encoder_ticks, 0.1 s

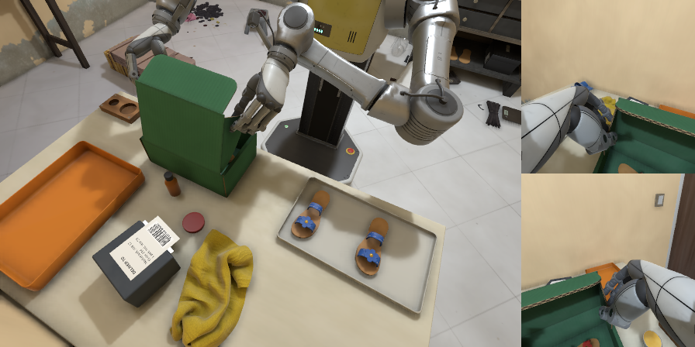R joints 49 72 -25 114 -130 71 -81, 669 -271 194, 48 48 -73, 78 -61 11, 15, tips 16 36 133, 24 75 137, 6 59 135, -11 60 131. L joints 74 30 -63 118 22 -103 137, 666 -44 194, 49 -47 -73, -77 -63 -11, 14, tips 16 -37 133, 24 -75 137, 6 -59 134, -12 -61 131. Torso joints 577. Base. Camera 1038 203 619, -52 -26 -81, -47 88 2
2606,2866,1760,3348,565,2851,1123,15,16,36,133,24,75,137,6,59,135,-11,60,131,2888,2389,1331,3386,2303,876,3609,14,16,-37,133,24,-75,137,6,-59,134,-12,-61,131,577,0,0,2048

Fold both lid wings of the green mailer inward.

2541,2876,1784,3391,528,2796,1145,0,17,48,130,23,59,133,6,57,134,-11,59,131,2862,2395,1295,3416,2240,898,3628,0,17,-49,130,24,-60,133,6,-58,134,-12,-59,131,575,0,0,2048
